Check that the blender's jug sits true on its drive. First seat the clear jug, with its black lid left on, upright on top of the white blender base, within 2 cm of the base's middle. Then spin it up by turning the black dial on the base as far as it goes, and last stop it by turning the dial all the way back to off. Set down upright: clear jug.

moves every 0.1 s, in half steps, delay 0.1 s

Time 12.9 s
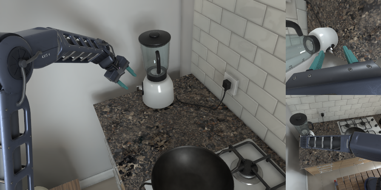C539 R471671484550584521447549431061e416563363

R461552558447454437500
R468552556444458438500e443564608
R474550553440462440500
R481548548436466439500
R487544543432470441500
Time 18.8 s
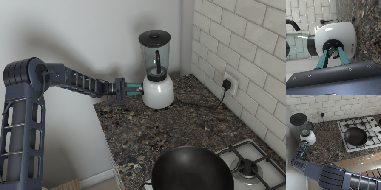C539 R482698506600506498494599486033e396610419

hold
hold
R500500500503500500500
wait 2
R500500500494500501500
R500500500484500501500
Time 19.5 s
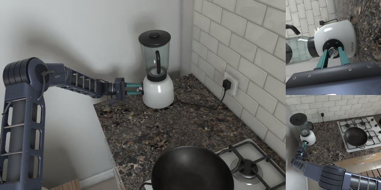C539 R482698506600506498494600492032e395610419

R500500500464498501500
R500500500444496500500
R500500500422494501500
R500500500403494502500
R500500500390494502500
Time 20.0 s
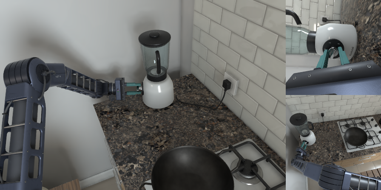C539 R482698506600506498494591460032e396610419

R500500500383494502500
R502500501380494502500
R502500501380494502500
R502500501380494502500
R502500501380494502500
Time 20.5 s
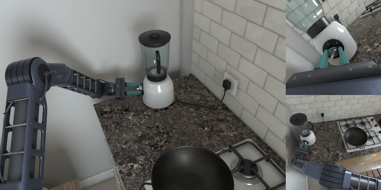C539 R482698506600505498496533406032e397610419

R502500501380494502500
R502500501385494503500
R502500501398494502500
R502500501413496502500
R502500501436496502500
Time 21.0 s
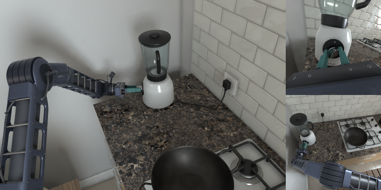C539 R482698506600506498501456410032e399610418

R502500501457498500500
R502500501477498500500
hold
hold
R502500501
